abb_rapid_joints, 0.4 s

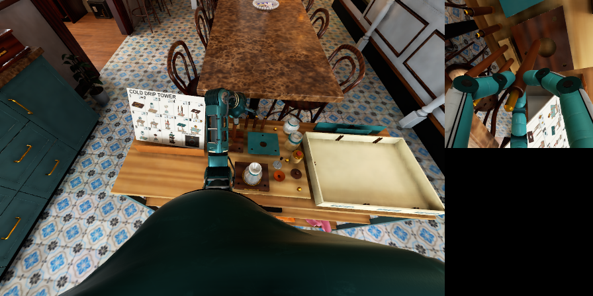R joints 10 32 98 -38 -87 -131, 597 -172 250, 28 -15 -95, -35 91 -24, 14, tips 0 -14 151, 13 8 151, -14 8 151. Torso joints 725. Base. Head -11 59. Camera 97 -13 824, 51 -10 -85, -19 -98 0
MoveAbsJ [9.8,32.2,98.2,-37.5,-87.1,-131.1], vmax, fine, tool0;
g_MoveTo 13.5;
Set_thumb [0.0,-14.3,150.6];
Set_index [13.1,7.5,151.2];
Set_middle [-13.7,7.9,151.2];
Set_torso [724.6];
Set_base [0.0,0.0,0.0];
Set_head [-10.9,58.6];

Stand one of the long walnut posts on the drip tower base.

MoveAbsJ [18.5,21.1,117.4,-30.0,-91.0,-142.6], vmax, fine, tool0;
g_MoveTo 19.5;
Set_thumb [0.0,10.3,134.6];
Set_index [-18.8,-11.4,124.5];
Set_middle [19.1,-11.0,123.5];
Set_base [0.1,0.0,0.0];
